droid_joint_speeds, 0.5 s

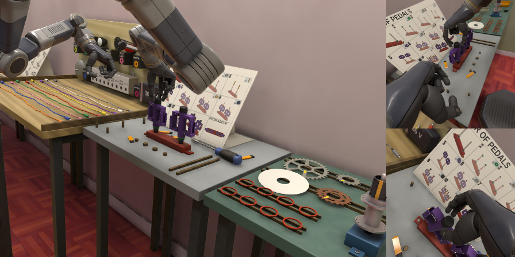R joints 12 46 -82 92 14 -78 60, 464 57 148, 0 0 -100, 97 25 0, 33, tips 15 23 125, 24 70 125, 6 71 125, -10 40 66, -21 39 59. L joints 78 29 -56 93 72 -105 -37, 369 264 180, -33 -34 -88, -72 69 0, 14, tips 18 -27 106, 17 -67 108, 6 -44 74, -10 -40 66, -21 -39 60. Torso joints 694. Base. Camera -260 -757 390, 72 63 -30, 68 -73 9

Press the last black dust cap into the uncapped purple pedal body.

[0.00, 0.00, 0.00, 0.00, 0.00, 0.00, 0.00, 0.79, 0.001, 0.015, -0.001, 0.000, -0.012, -0.001, 0.000, -0.013, 0.000, 0.000, 0.000, 0.000, 0.000, 0.000, 0.000, 0.00, 0.00, 0.00, 0.00, 0.00, 0.00, 0.00, 0.86, 0.000, 0.000, 0.000, 0.000, 0.000, 0.000, 0.000, 0.000, 0.000, 0.000, 0.000, 0.000, 0.000, 0.000, 0.000, 0.000, 0.000, 0.000, 0.000]
